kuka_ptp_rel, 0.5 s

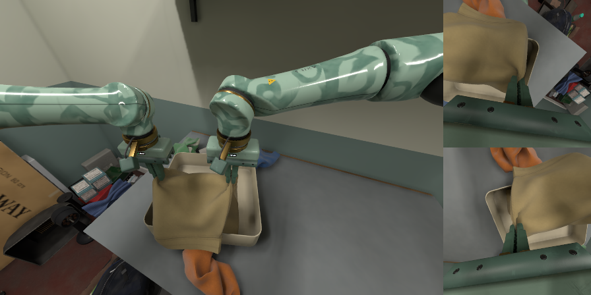R joints 123 16 -108 107 -94 88 -115, 405 -25 238, 1 0 -100, 12 99 0, 3. L joints 119 44 -108 116 132 -96 92, 426 179 224, 0 -1 -100, 11 99 -1, 4. Torso joints 330. Base. Head 0 40. Camera 155 0 555, 77 0 -64, 0 -100 0

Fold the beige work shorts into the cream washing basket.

R: PTP_REL {A1 -1.13, A2 -0.32, A3 -1.13, A4 -2.22, A5 -0.70, A6 -0.64, A7 -1.64}
R: GRIP(1.4)
L: PTP_REL {A1 -1.76, A2 -1.14, A3 0.11, A4 -2.70, A5 -1.45, A6 0.58, A7 -1.60}
L: GRIP(0.4)
